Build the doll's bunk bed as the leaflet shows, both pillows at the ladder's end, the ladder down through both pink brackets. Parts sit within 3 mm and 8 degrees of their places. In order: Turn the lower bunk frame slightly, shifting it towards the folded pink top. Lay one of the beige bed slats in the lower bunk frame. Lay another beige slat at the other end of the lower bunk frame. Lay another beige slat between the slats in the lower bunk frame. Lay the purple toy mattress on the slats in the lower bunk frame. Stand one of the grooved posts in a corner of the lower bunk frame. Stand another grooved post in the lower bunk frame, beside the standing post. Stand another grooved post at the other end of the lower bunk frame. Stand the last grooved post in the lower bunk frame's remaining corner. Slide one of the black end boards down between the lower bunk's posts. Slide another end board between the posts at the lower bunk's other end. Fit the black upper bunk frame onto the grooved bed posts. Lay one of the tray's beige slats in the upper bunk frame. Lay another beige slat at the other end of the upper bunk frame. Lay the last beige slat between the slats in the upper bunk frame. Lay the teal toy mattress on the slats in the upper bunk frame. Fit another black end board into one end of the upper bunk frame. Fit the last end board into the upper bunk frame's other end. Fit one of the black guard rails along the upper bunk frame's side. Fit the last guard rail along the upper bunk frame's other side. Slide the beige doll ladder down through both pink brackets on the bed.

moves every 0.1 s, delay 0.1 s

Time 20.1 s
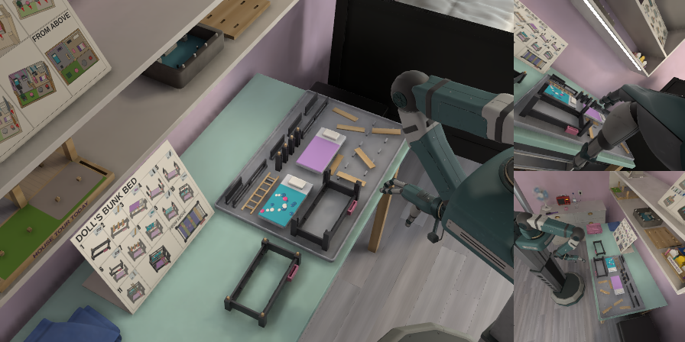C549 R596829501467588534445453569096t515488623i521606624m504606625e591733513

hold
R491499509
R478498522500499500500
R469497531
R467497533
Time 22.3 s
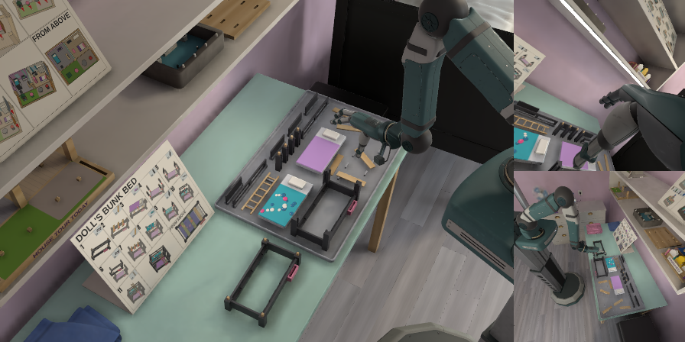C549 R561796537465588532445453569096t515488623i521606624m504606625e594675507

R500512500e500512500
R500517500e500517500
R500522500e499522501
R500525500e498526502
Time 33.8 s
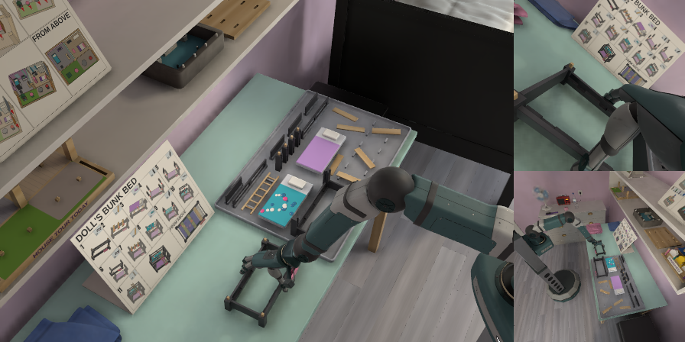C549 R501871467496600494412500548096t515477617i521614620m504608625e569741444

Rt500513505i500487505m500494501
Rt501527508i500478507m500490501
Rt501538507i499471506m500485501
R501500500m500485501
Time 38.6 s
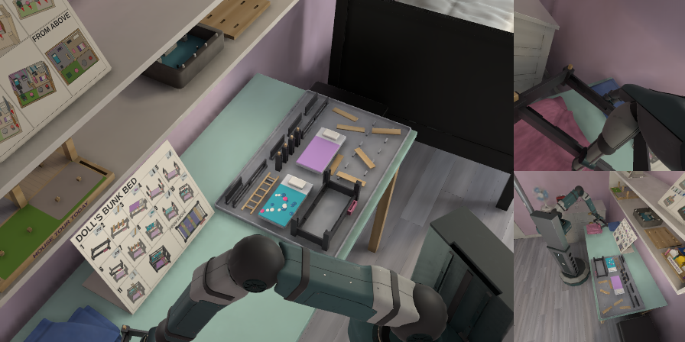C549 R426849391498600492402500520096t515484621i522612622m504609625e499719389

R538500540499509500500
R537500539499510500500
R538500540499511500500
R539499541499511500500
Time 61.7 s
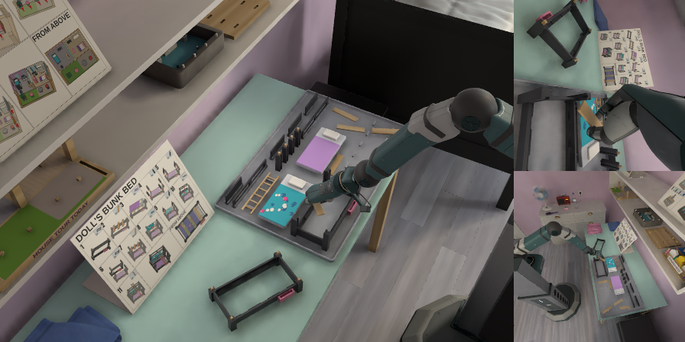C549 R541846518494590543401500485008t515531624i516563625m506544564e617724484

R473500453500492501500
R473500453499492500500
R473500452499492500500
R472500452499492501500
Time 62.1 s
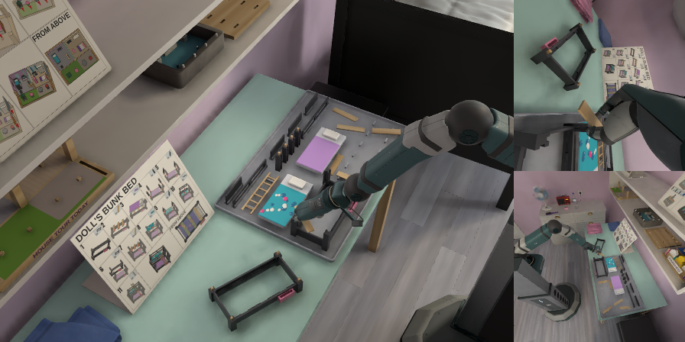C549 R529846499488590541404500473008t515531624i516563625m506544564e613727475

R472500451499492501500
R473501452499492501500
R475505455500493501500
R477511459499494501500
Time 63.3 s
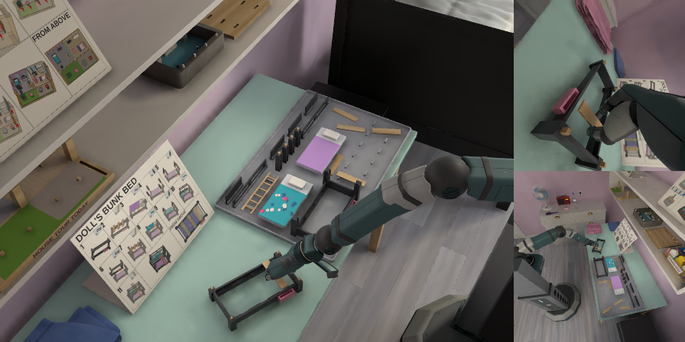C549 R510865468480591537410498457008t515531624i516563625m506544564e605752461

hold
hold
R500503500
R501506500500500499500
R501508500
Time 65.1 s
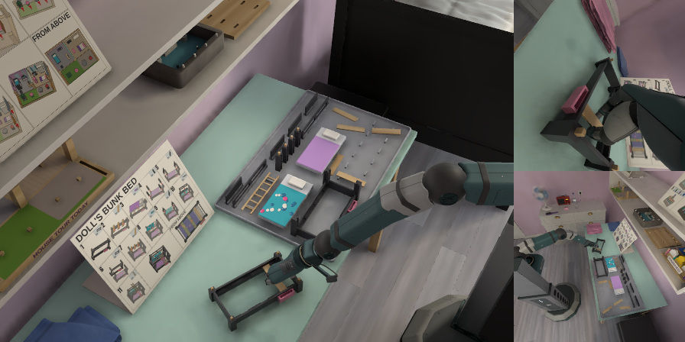C549 R510871468480591537410498457010t516529624i516564626m506545563e605757461

hold
Rm500499503
Rm500499506
R500498500
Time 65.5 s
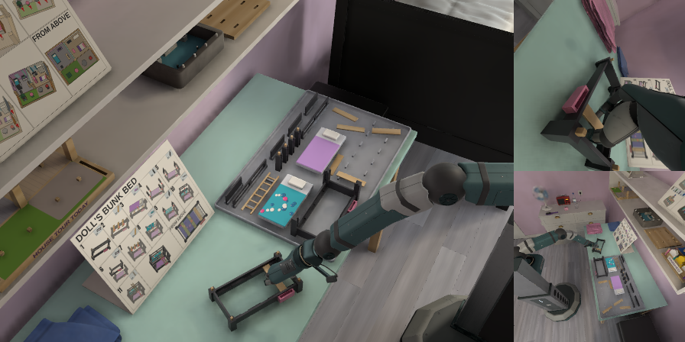C549 R510871468480591537410498457016t516525624i515569626m506545564e605757461

R501489500m500499504
R501477500m500500502
R500466500m500500502
R500459500m500500502
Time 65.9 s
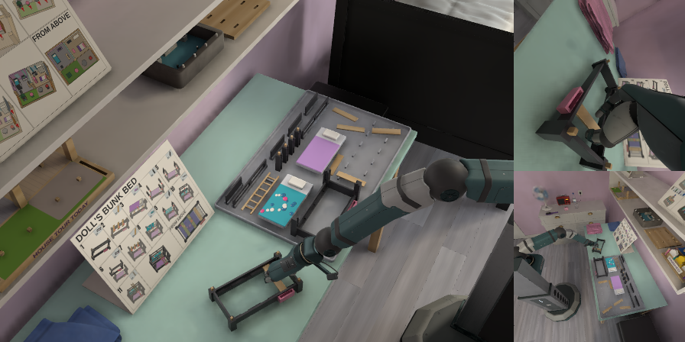C549 R510864468480591537410498457016t516525624i516569626m506544569e605749461

R500456500m500500502
R500459500m500500502
R500475500m500500502
R500492500m500500502
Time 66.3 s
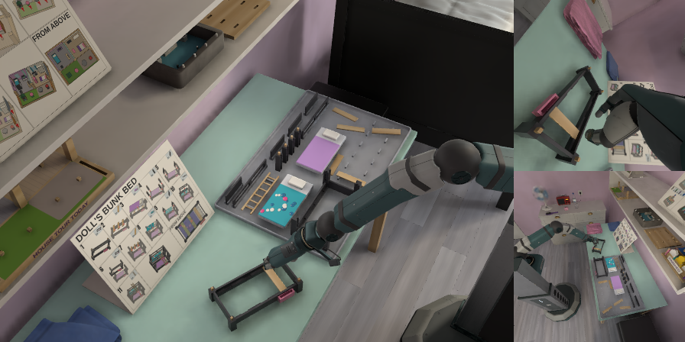C549 R510846468480591537410498457016t516525624i516569626m506544571e608736461

Rm500500502
R500500501m500500502
hold
B496500501
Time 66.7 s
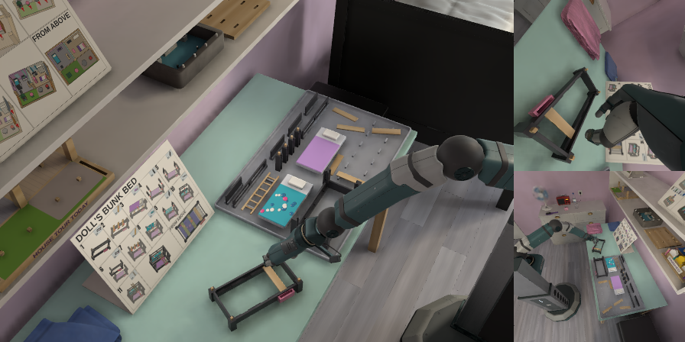C549 R510846468480591537410498457016t516525624i516569626m506543574e608735461

B489500503
B481500506
B473500508
B465500510
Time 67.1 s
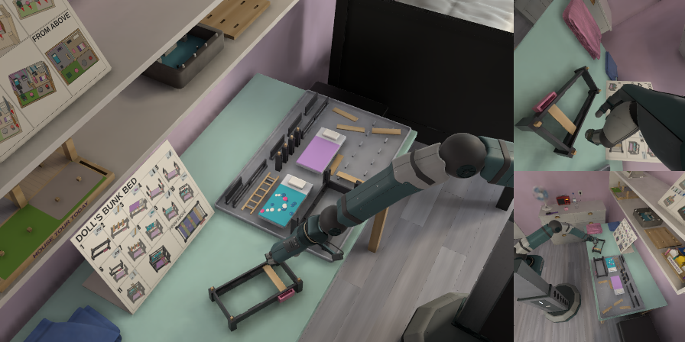C549 R513846471480591537410498456016t516525624i516569626m506543574e612735466

B458500512
B452499514
B447499515
B442499515
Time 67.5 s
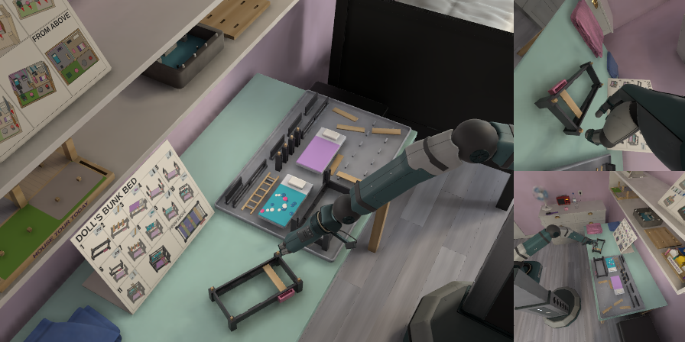C549 R524846479479591536412498452016t516525624i516569626m506543574e624735479

B437499516
B433499518
B431499519
B430499520
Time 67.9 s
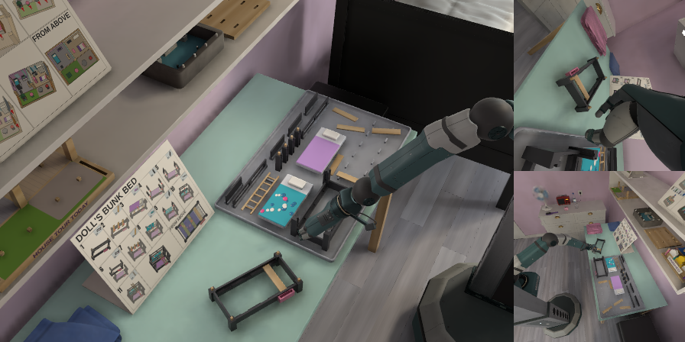C549 R539846494477591535415498448016t516525624i516569626m506543574e639735499

R500500499 B429499520
R500500499 B428499519
B430499519
B432499519
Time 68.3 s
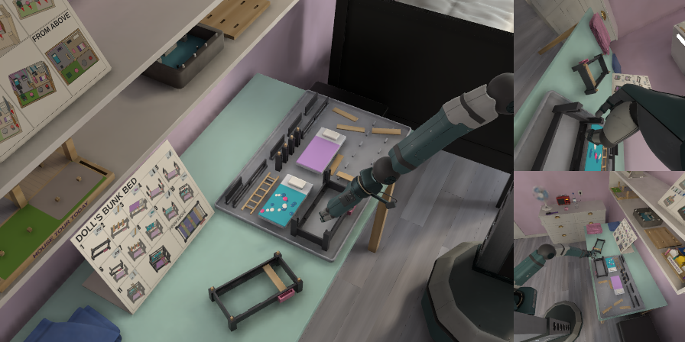C549 R554846511475591534418498443016t516525624i516569626m506543574e654735522

B435499518
B438499517
R500500501 B443499516
B449499514
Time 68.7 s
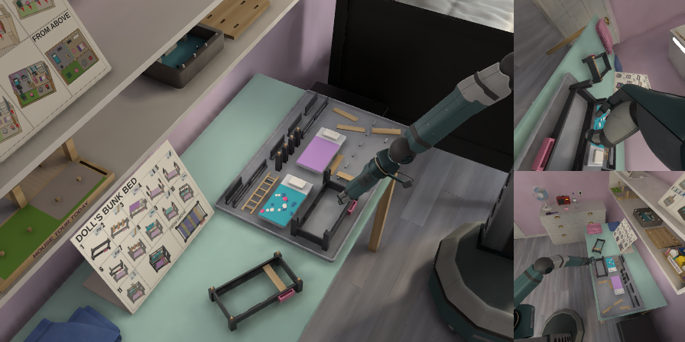C549 R568846526473591532421498439016t516525624i516569626m506543574e666735542

B455499512
B461499510
B468499508
B476500505
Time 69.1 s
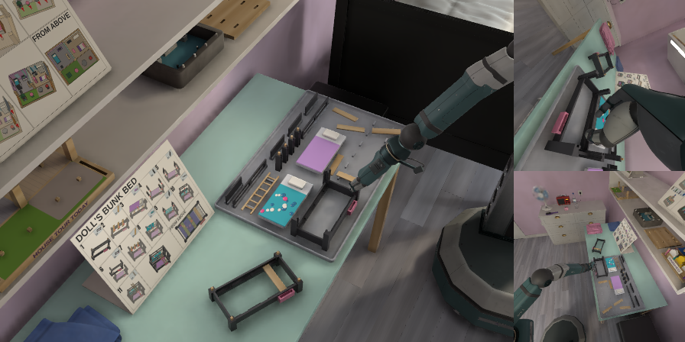C549 R576846536472591531423498436016t516525624i516569626m506543574e674735555

B484500503
B492500502
hold
hold
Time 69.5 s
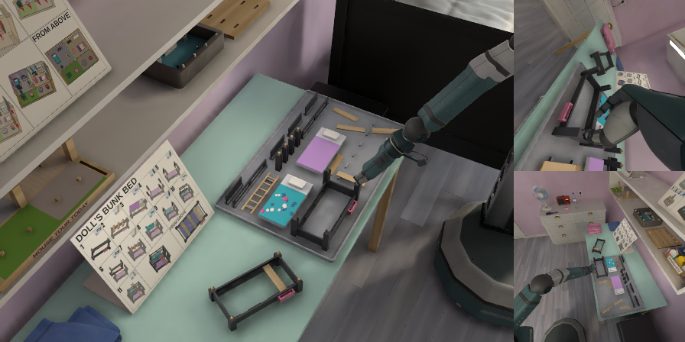C549 R579846541472591531424498435016t516525624i516569626m506543574e675735559

hold
hold
R500500503500501500500t500499500i500501500
R497500519499505498500t500495500i500505500
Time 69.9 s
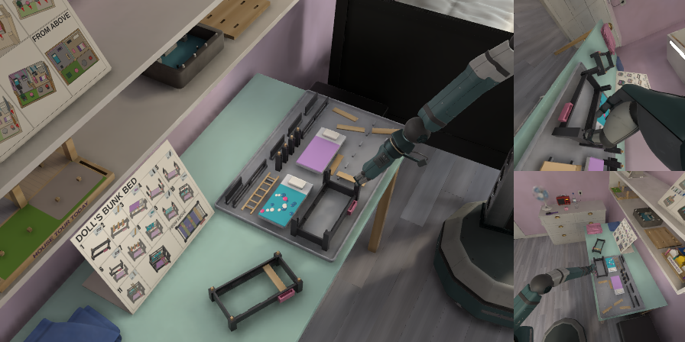C549 R579846540472591531424498435016t516525624i516569626m506543574e675735559

R495500537498509497500
R494502545497511496500
R494505544497511496500
R495514536498509497500t500499500
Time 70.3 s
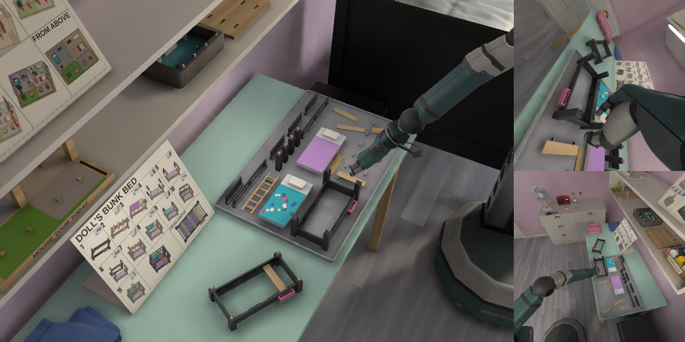C549 R577847556480593531416500446023t515520624i516574626m506543574e674737567

R496522527499506498500
R498529517499503499500
R499532508500502500500
R500533502
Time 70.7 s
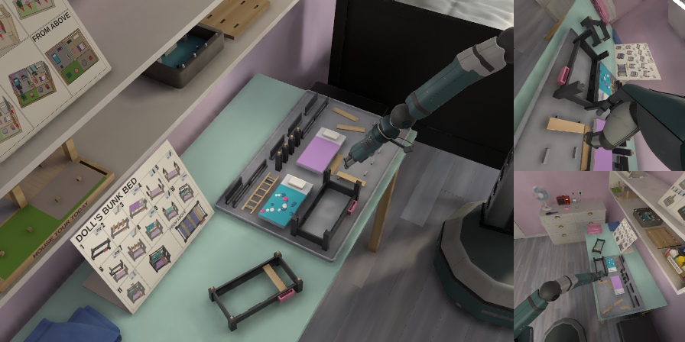C549 R576857565485594530412502453024t515520624i516574626m506543574e671747570

R501530500500500500500
R501518500
R500506500
hold
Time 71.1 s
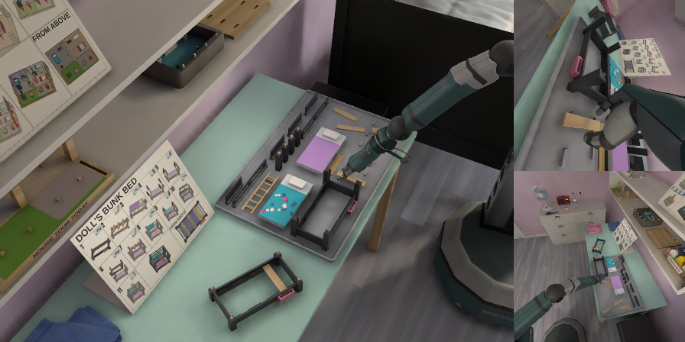C549 R576867566486594530412502453024t515520624i516574626m506543574e670754570

hold
R500507499
R500514499500500501500
R500515500
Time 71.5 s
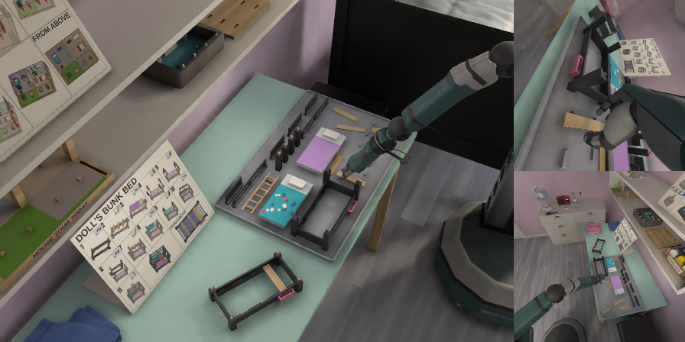C549 R576869565485594530412502453024t515520624i516574626m506543574e670757570

R500511500
R501506500
hold
R500500500
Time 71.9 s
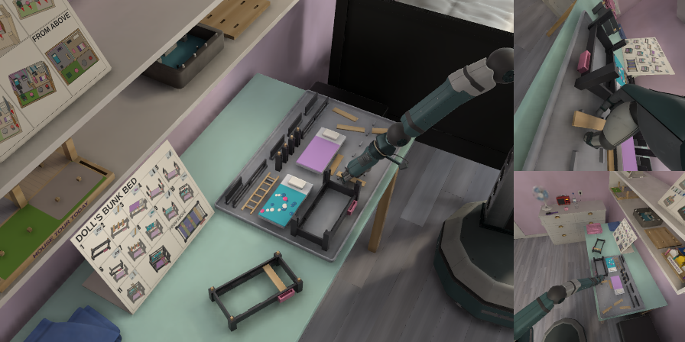C549 R576873565485594530412501453024t515520624i516574626m506543574e670760570

Rt500505500i500494500
hold
hold
Rt500504500i500494500
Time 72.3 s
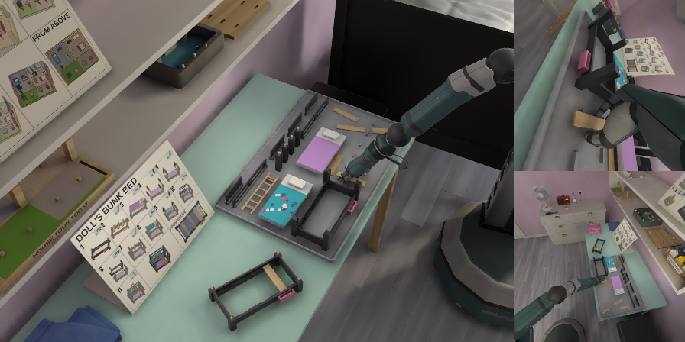C549 R576873566485594530412501453017t515524624i516569626m506543574e670760570

Rt500503500i500494500
Rt500503500i500494500
Rt500504500i500494500
Rt499504500i500494500
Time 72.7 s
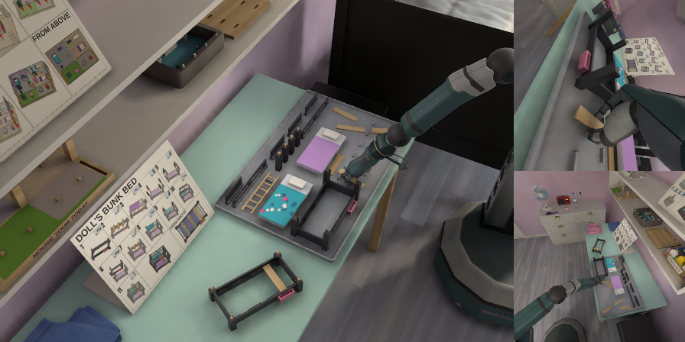C549 R576873566485594530412501453011t516527624i516563626m506543574e670760570

Rt500501500i500497499
Rt500505498i501493497m500500499
Rt501509497i502490496m500500497
Rt501511497
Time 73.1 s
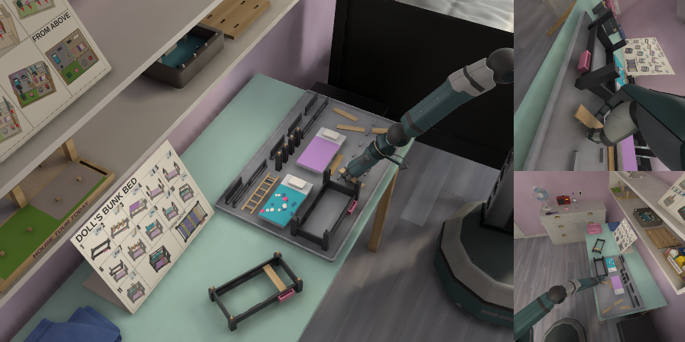C549 R576873566485594530412501453010t515527624i516560625m506544573e670760570

R500499500m500500497
R500494500m500500497
R500487500m500500497
R500479500i501491497m500500497
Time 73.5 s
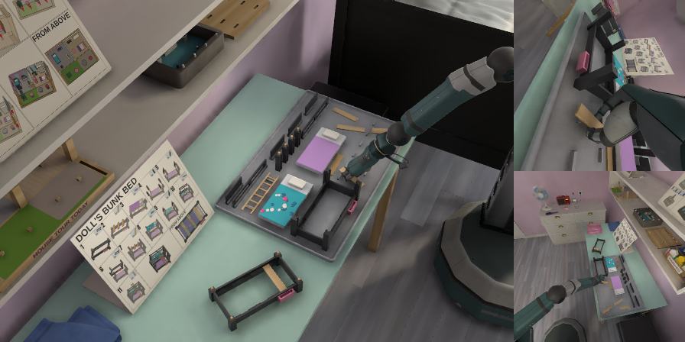C549 R576870566484594530412501453009t515528624i516560625m506544569e670757570

R501473500
R500466500m500500497
R500461500
R500459500
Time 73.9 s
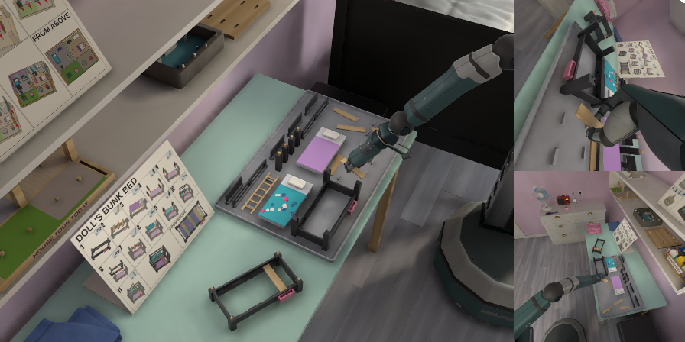C549 R576856565484594530412500453009t515528624i516560625m507544566e672744570

R500461500m500500497
R500476500
R500492500
Rm500501499
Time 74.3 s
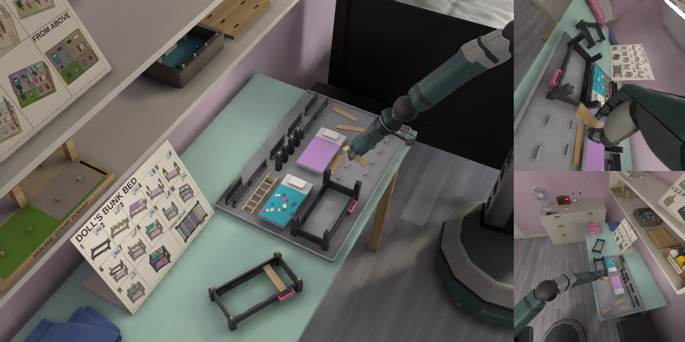C549 R576846565484594530412501453009t515528624i516560625m507544564e674736570

hold
hold
B503500498
B509500496
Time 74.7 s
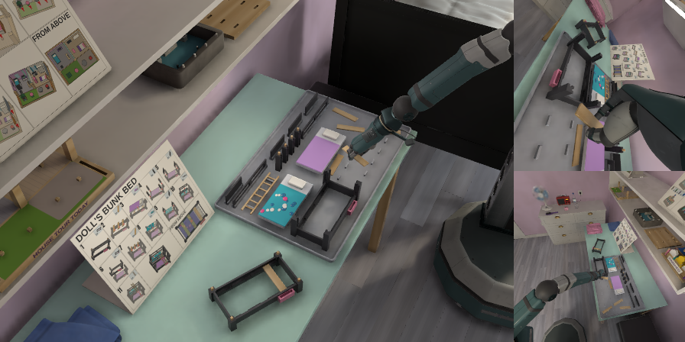C549 R576846565485594530412501453010t515528624i516560625m507545563e673736570

B517500493
R500500499 B524500491
B530500488
B536499485
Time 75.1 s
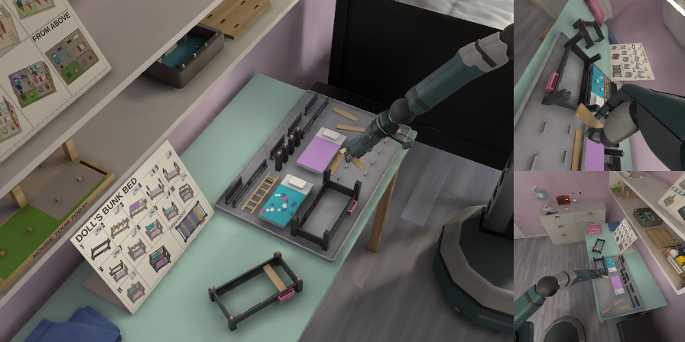C549 R572846561485594531411501455010t515528624i516560625m507545563e670736563

B542499482
B547499482
B553499480
B557499477
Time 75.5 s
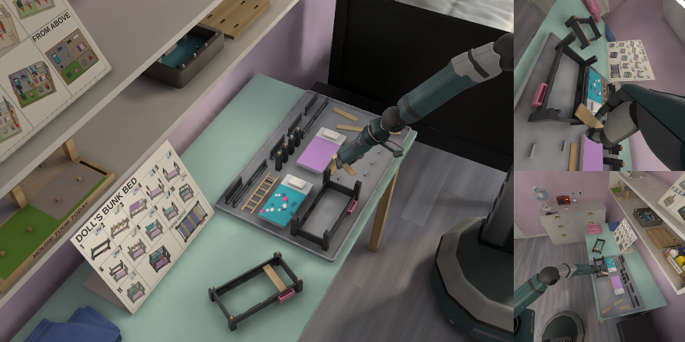C549 R563846553487594532408501461010t515528624i516560625m507545563e661736550

B562499475
B565498474
R500500501 B568498472
B570498473
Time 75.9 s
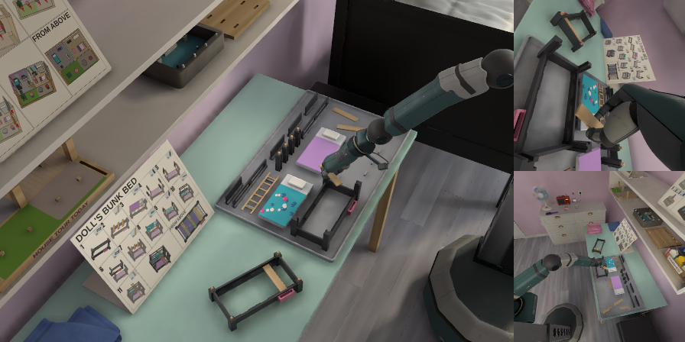C549 R551846544490594533405501468010t515528624i516560625m507545563e648736532

B572498473
B573498471
B573498471
B572498471
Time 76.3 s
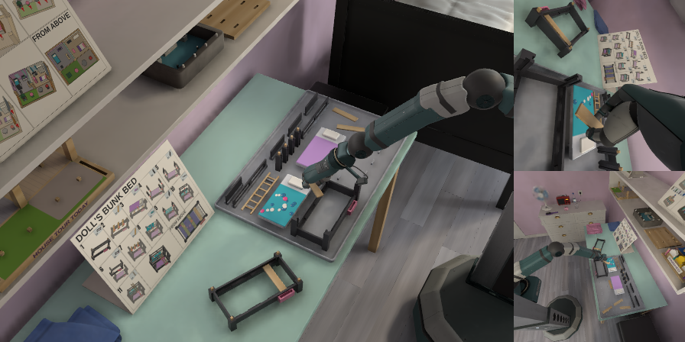C549 R536846533493594533403501477010t515528624i516560625m507545563e631736513

B571498472
R500500500 B570498473
B568498474
Rt502511498 B564498474
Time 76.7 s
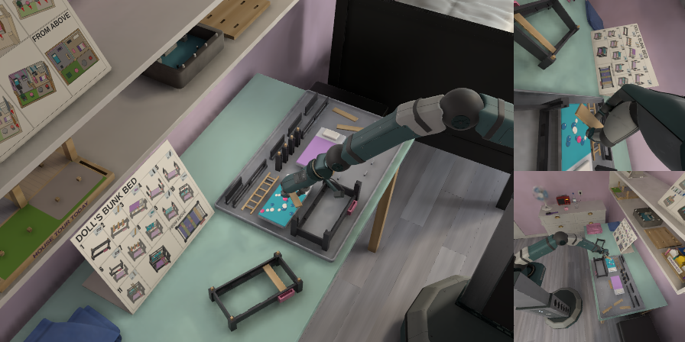C549 R520846524496594534401501485010t515528624i516560625m507545563e613736496

B561498476
B557499478
B552499481
B547499481
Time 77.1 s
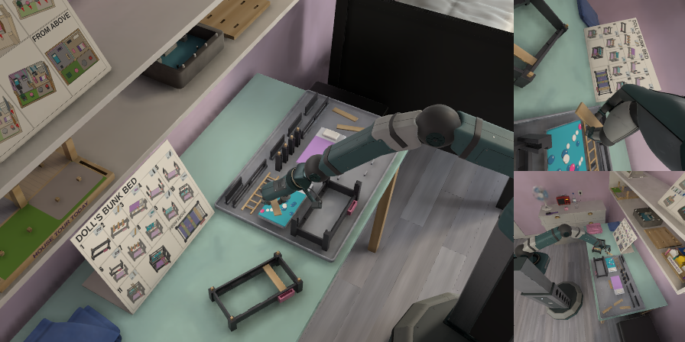C549 R506846517498594534400501492009t517529624i516561625m507545563e598736484

R500499500 B541499483
B535499486
B530499489
B523500492
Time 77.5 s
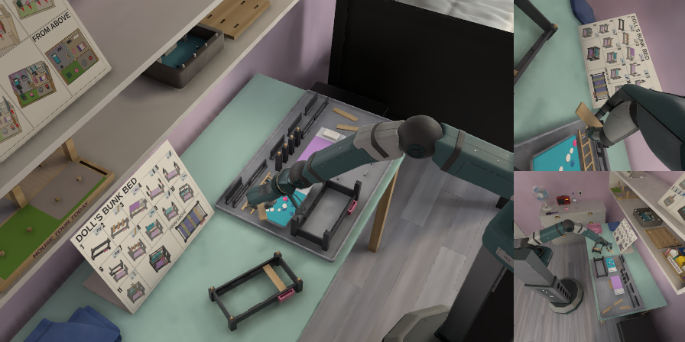C549 R498846515500594534400501497009t517529624i516561625m507545563e588736476

B516500495
B509500496
R501500501t499510497
hold
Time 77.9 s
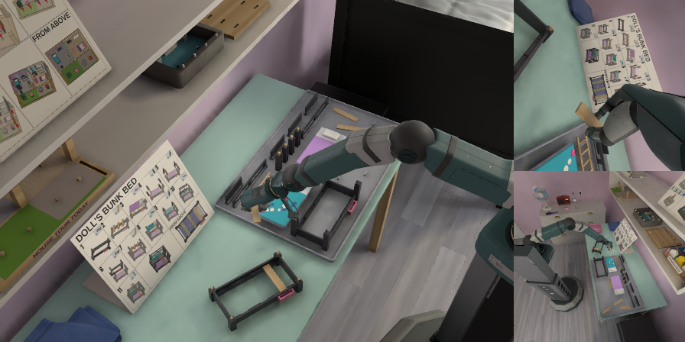C549 R495846513500594534400501497009t517529624i516561625m507545563e584736474

hold
hold
hold
R496504480500497500500 B500500500
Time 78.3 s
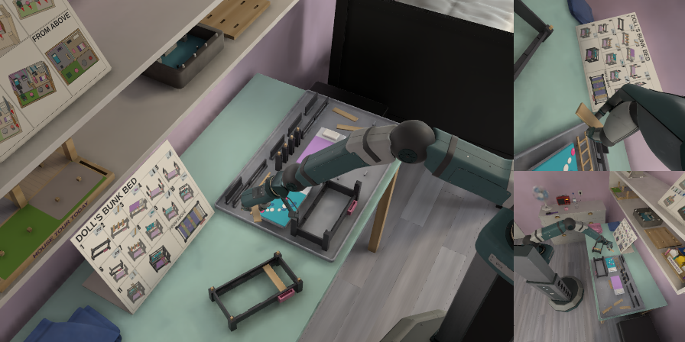C549 R495846513500594534400501497009t516529624i516561625m507545563e585736474

R493508461500493500500
R491510452500492500500
R491509452500492500500
R491509453500492500500
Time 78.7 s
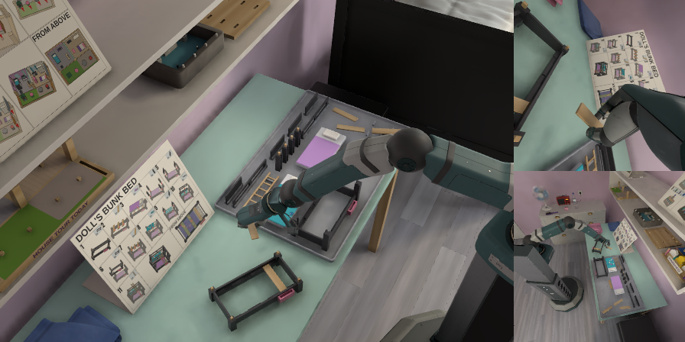C549 R491849495496594534401501487009t516529624i516561625m507545563e581737466

R491510452500492500500
R491510451500492500500
R491509451500492500500
R491509451500492500500
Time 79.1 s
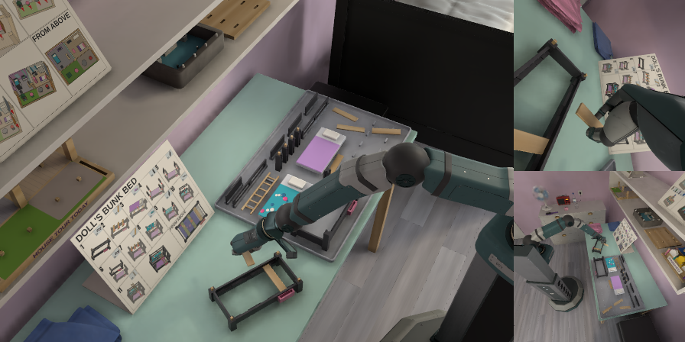C549 R487854475492594534403501475009t516529624i516561625m507545563e578739457

R490509451500492500500
R491510452500492500500
R492512456500493500500
R494519469500495500500
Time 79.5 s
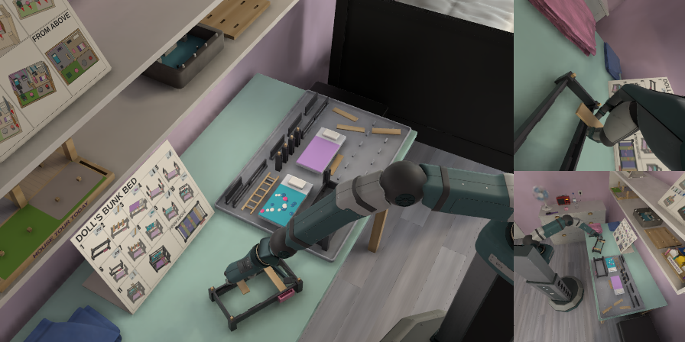C549 R483858455489594533407502464009t516529624i516561625m507545563e576744447

R497523483
R499516492
hold
hold
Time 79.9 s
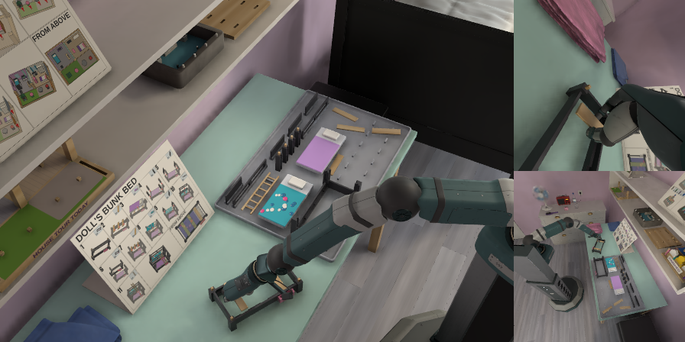C549 R482865451488594532408501462009t516529624i516561625m507545563e575751445

R501500499500500500500
hold
R500500500
R500502500
R501505500501499499500
